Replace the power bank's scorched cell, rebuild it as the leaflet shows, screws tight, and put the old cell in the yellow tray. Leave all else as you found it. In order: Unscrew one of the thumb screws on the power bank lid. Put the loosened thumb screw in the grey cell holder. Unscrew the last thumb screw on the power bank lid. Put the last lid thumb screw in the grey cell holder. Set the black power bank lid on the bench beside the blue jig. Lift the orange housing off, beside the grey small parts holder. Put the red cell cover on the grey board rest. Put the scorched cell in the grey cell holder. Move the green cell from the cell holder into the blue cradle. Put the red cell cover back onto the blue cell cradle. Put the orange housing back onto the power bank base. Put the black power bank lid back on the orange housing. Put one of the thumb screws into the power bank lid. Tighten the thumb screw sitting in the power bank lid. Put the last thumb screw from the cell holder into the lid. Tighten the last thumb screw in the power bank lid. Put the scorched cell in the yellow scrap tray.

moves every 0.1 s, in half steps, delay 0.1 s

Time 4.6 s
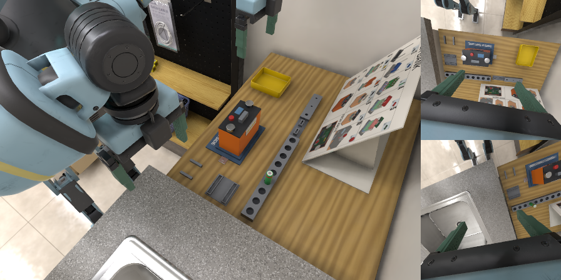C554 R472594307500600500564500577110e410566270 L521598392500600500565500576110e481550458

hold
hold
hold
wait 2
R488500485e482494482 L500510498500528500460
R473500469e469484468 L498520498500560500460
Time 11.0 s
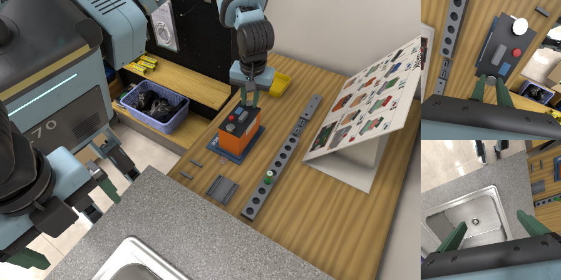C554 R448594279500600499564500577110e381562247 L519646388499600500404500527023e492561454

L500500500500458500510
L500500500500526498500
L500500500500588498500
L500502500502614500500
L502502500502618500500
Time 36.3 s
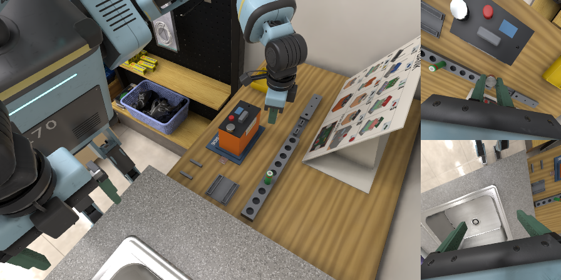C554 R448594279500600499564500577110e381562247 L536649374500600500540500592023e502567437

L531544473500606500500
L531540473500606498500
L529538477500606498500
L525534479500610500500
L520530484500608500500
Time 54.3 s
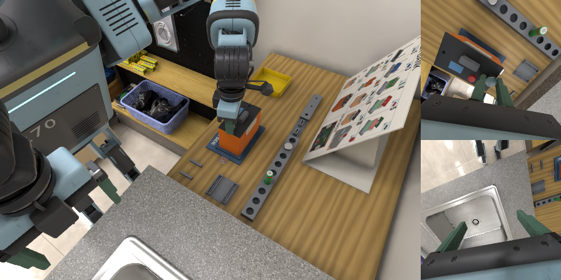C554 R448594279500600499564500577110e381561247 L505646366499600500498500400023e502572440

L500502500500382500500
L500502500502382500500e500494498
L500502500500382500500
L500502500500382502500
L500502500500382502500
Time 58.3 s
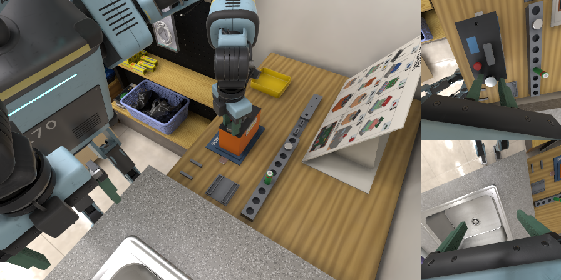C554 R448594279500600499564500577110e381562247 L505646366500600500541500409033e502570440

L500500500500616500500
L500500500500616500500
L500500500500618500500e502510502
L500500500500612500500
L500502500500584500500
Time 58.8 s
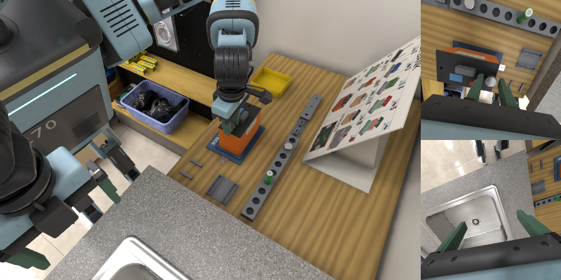C554 R448594279500600499564500577110e381562247 L505646366499600500430500429033e503573440

L500500500500552500479
L500500500500526500500
L500500500500512500500
hold
hold
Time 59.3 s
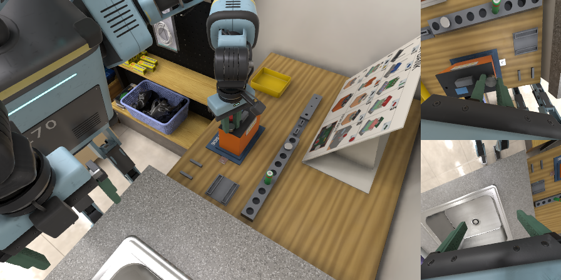C554 R448594279500600499564500577110e381562247 L505646366500600500414500450023e503573440

hold
hold
L500500500500450500500
L500500500500402500500e500500502
L500500500500384500500
L500500500500382500500
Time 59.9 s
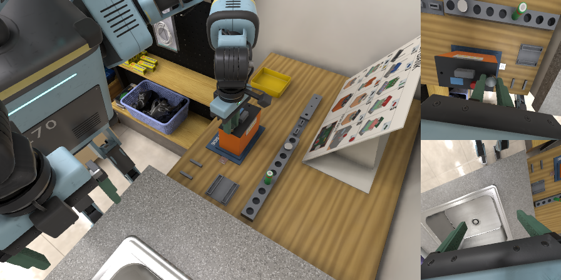C554 R448594279500600499564500577110e381562247 L505646366499600500446500416023e503573440

L500500500500382500500
L500500500500382500500e500500502
L500500500500382500500
L500500500500382500500
L500500500500380500500
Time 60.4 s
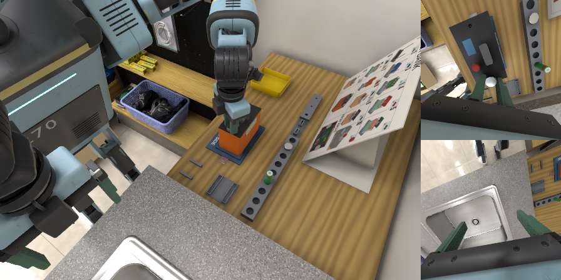C554 R448594279500600499564500577110e381561247 L505646366499600500560500420023e502571440

L500500500500380500500
L500500500500382500500e498494498
L500500500500382500500
L500500500500382500500e500498502
L500500500500382500500
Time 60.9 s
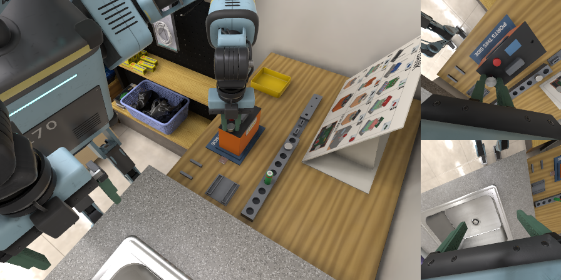C554 R448594279500600499564500577110e381562247 L505646366500600500598500520023e502569440

L500500500500382500500
L500500500500382500500
L500500500500382502500e498494498
L500500500500380502500
L500500500500380500500
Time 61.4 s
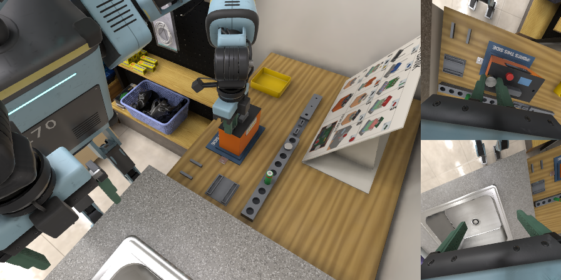C554 R448594279500600499564500577110e381561247 L505646366499600500537500593023e501567439

L500500500500382500500e498492498
L500500500500382500500
L500500500500382500500
L500500500500382500500e496488496
L500500500500388500500
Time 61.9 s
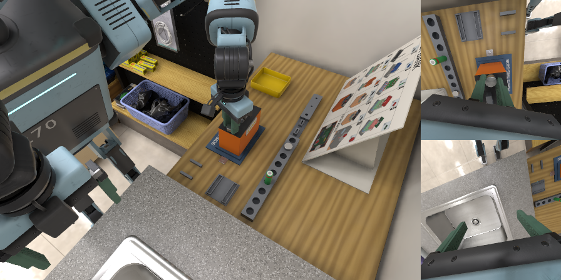C554 R448594279500600499564500577110e381561247 L505646366499600500432500574023e501564438

L500500500500416500500
L500500500500458500510
L500500500500526500500e502506504
L500500500500586500500
L500500500500612500500
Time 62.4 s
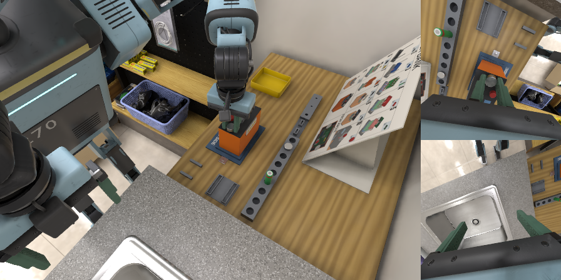C554 R448594279500600499564500577110e381562247 L505646366499600500414500550023e500562437

L500500500500618500500e504514504
L500500500500618500500
L500500500500618500500
L500500500500618500500e504514504
L500500500500618500500
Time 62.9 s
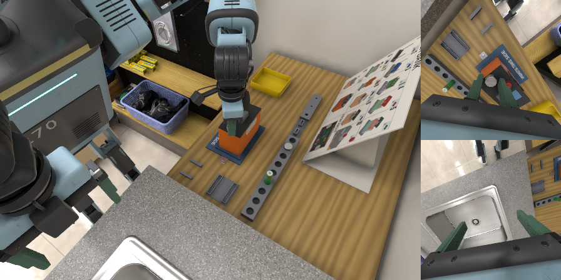C554 R448594279500600499564500577110e381562247 L505646366499600500506500600033e501565438

L500500500500616500500
L500500500500616500500
L500500500500618500500
L500500500500618500500e504514504
L500500500500618500500
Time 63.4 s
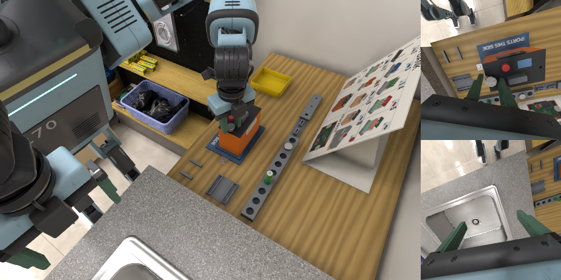C554 R448594279500600499564500577110e381562247 L505646366499600500592501539033e501568439

L500500500500618500500
L500500500500616500500
L500500500500616500500
L500500500500618500500e502510502
Re498494502 L500500500498618500500
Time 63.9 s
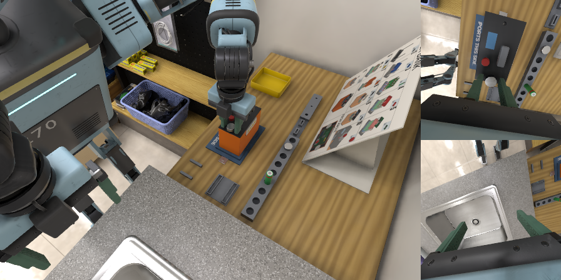C554 R448594279500600499564500577110e381562247 L505646366499600500569501427033e502570440

L500502500498618500500
L500500500500618500500e502506502
L500502500500618500500
L502500500500612500500
L500498500500582500500
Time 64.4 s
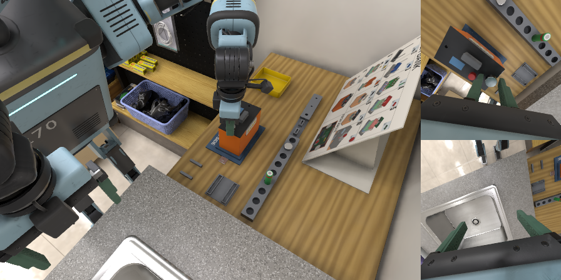C554 R448594279500600499564500577110e381561247 L505646366499600500477500403033e502572440

L500500500500550500479
L500500500498526500500
L500500500498512500500
L500500500500506500500
L500500500500502500500
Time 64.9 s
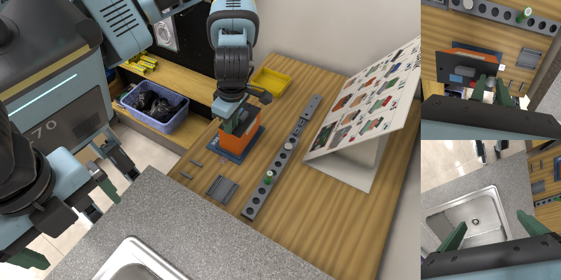C554 R448594279500600499564500577110e381561247 L505646366499600500444500417023e502572440

hold
hold
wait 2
L500500500500450500500e500502500
L500500500500400500500
L500500500500384500500e500498500
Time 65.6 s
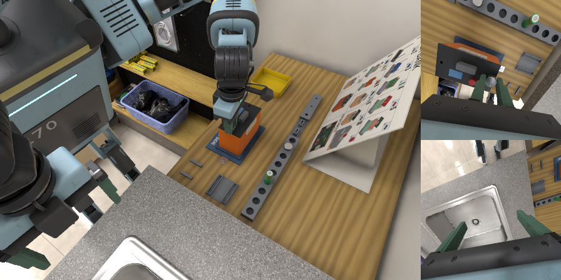C554 R448594279500600499564500577110e381561247 L505646366499600500466500406023e502572440

L500500500500382500500
L500500500500382500500
L500500500500382500500e498494498
L500500500500382500500
L500500500500382500500e500498500
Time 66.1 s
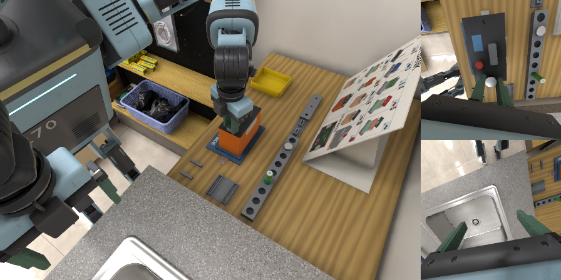C554 R448594279500600499564500577110e381561247 L505646366500600500569500428023e502571440

L500500500500382502500
L500500500500382502500
L500500500502380500500
L500500500502382502500e499492494
L500500500500382502500
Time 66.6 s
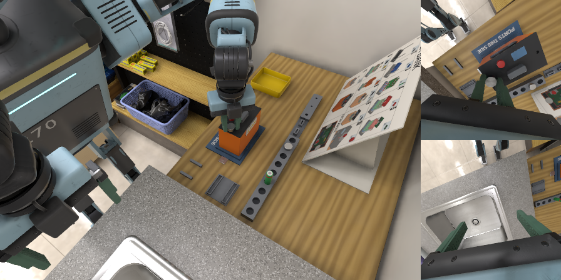C554 R448594279500600499564500577110e381561247 L505646366499600500591500541023e502568439

L500500500500382500500e500498500
L500500500500380500500
L500500500500380500500
L500500500500382500500
L502500500500382500500
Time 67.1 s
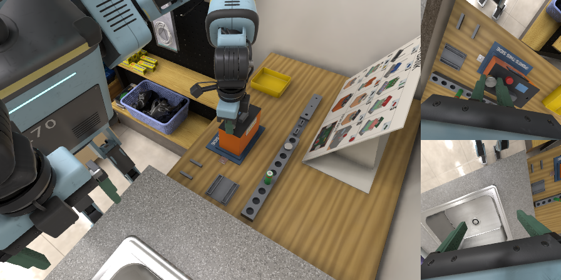C554 R448594279500600499564500577110e381560247 L505646366499600500515500599023e501566438

L502500500500382500500e498494498
L502500500500382500500
L500500500500382500500
L500500500500388500500
L500500500500416500500e498494498
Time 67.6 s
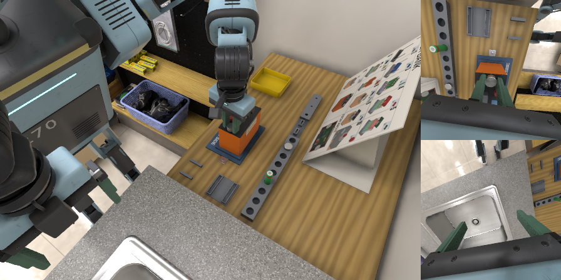C554 R448594279500600499564500577110e381561247 L505646366499600500413499549023e500562437

L500498500500450500500
L500494500500476500500
L500490500
hold
L500498500
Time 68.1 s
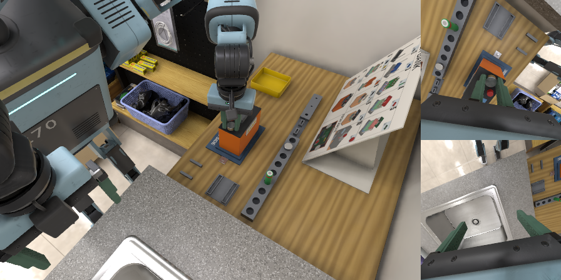C554 R448594279500600499564500577110e381561247 L505645366499600500404499527023e500562437

hold
hold
L502488500500512500500
L504478498500526500500
L511474495500548500500
L517478492500572500500
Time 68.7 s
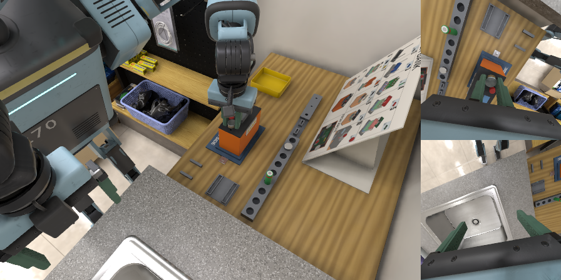C554 R448594279500600499564500577110e381561247 L505642365499600500408499540023e499561438

L523486489500590500500
L530496485500602500500e509514489
L538506482500604500500e514520483
L544516481500602500500
L547524479498602498500
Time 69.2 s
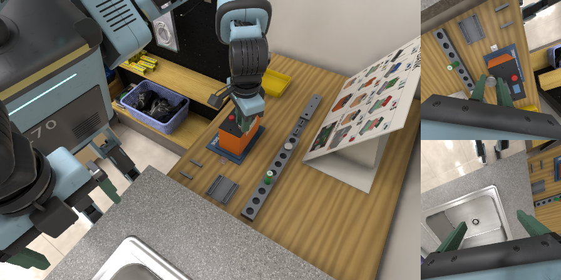C554 R448594279500600499564500577110e381561247 L514640361499600500473499596023e501564435

L547534479498604498500
L547536477500604500500
L545540479500602500500
L543540479498602500500e515534472
L542542481498602498500
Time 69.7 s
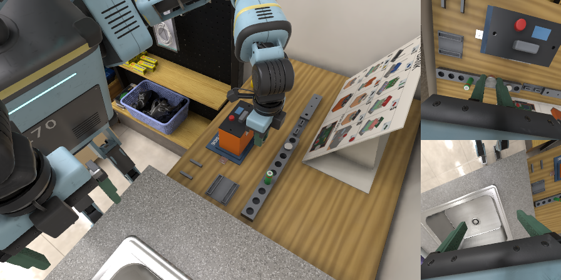C554 R448594279500600499564500577110e381561247 L526650356499600500564501577023e505569426

L540542482500602498500
L538542482500604498500
L532538483500604500500
L527532489498606500500
L521524490498596500500
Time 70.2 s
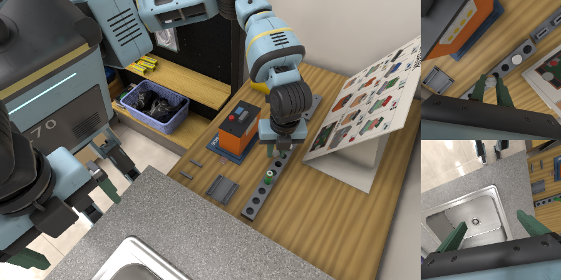C554 R448594279500600499564500577110e381560247 L536661351499600501600501491023e508578418

L513518495500576498500
L506510497500548498500
L502504498500520500500
hold
L500500500500500500500
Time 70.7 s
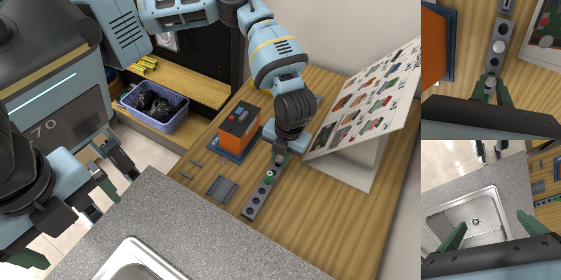C554 R448594279500600499564500577110e381560247 L539664350499600500583501445023e509581415

hold
L500508500
L502524500
L502530500498500498500e502518502
L502520500e501514506
L500508502
L500504502
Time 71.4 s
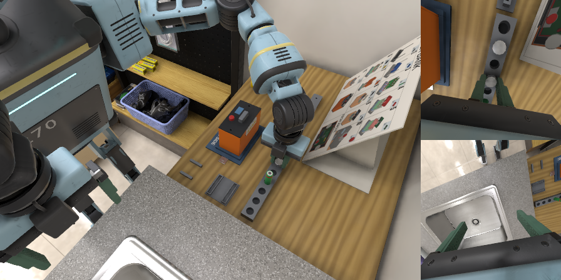C554 R448594279500600499564500577110e381561247 L539669350500600499583499445023e510584415

L500502500500500500510
L500500500
hold
hold
hold
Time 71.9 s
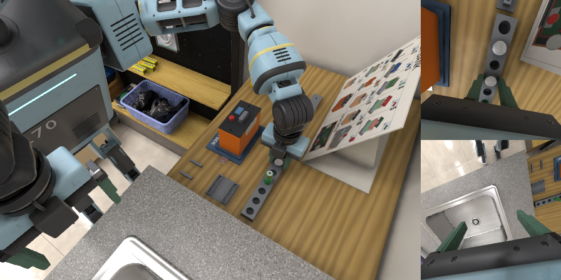C554 R448594279500600499564500577110e381561247 L539669350500600499583500445033e510584415

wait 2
L498480500
L496458504
L489432511
L479420522
L466414534
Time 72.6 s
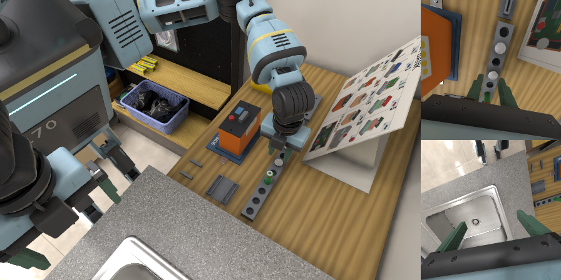C554 R448594279500600499564500577110e381561247 L537656352500600499583499445033e508577421

L454422547
L443436558
L436454567502500502491e476498584
L434474569e474512586
L438490564e476522574
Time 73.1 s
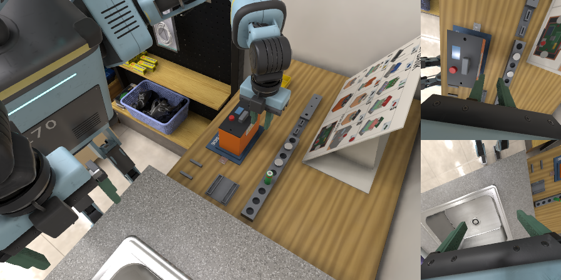C554 R448594279500600499564500577110e381561247 L523641366500600499583499445024e503573438

L452502547e480518556
L470508531e486514537
L486508515
L496504504
hold
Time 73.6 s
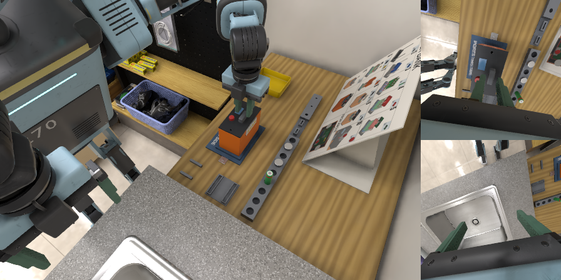C554 R448594279500600499564500577110e381561247 L514641376500600500583500445024e499577451

hold
L500508500
L500516500500500502500
L500518500
L500516500
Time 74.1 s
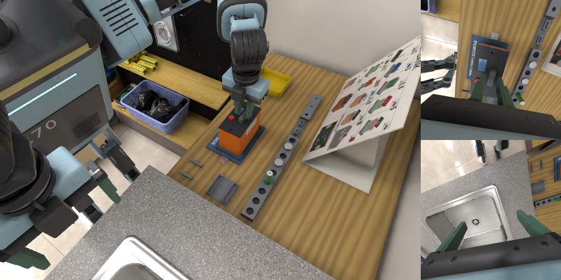C554 R448594279500600499564500577110e381561247 L514644376499600500583501445024e499577450

L500514500
L500512500
L500508500
L500506500500500500476
hold
